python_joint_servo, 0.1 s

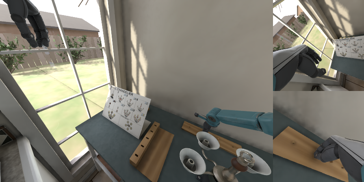R joints 90 70 -120 68 72 -47 81, 455 -621 33, -8 19 -98, 38 -90 -21, 0, tips 16 47 123, 21 53 124, 4 51 125. L joints 127 18 -53 60 64 -115 33, 542 175 616, 0 0 -100, -100 0 0, 30, tips 16 -24 124, 21 -69 125, 4 -69 125. Torso joints 292. Base. Head -16 28. Camera 162 -25 615, 85 -24 -47, -27 -96 0
right.servo_j([1.574, 1.230, -2.089, 1.182, 1.265, -0.817, 1.406])
right.gripper.move(0.000)
right.move_thumb(0.016, 0.047, 0.123)
right.move_index(0.021, 0.053, 0.124)
right.move_middle(0.004, 0.051, 0.125)
left.servo_j([2.216, 0.312, -0.922, 1.043, 1.116, -2.006, 0.583])
left.gripper.move(0.030)
left.move_thumb(0.016, -0.024, 0.124)
left.move_index(0.021, -0.069, 0.125)
left.move_middle(0.004, -0.069, 0.125)
torso.move(0.292)
base.move(0.000, 0.000, 0.000)
head.move(-0.275, 0.492)

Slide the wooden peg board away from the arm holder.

right.servo_j([1.574, 1.238, -2.088, 1.187, 1.263, -0.816, 1.404])
right.move_thumb(0.016, 0.052, 0.121)
right.move_index(0.021, 0.049, 0.123)
right.move_middle(0.004, 0.049, 0.124)
left.move_thumb(0.016, -0.025, 0.124)
head.move(-0.273, 0.492)
